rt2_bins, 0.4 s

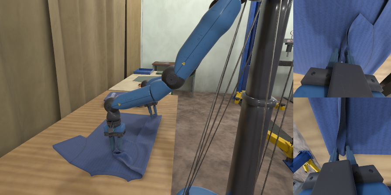R 442 -300 26, -28 -1 -96, 96 6 -28, 26. L 528 188 25, -8 0 -100, -99 -7 8, 26. Base. Camera 196 946 535, 23 -93 -29, -97 -24 2

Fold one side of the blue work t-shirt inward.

0 131 128 127 129 81 128 157 133 128 127 129 117 128 157 128 128 128
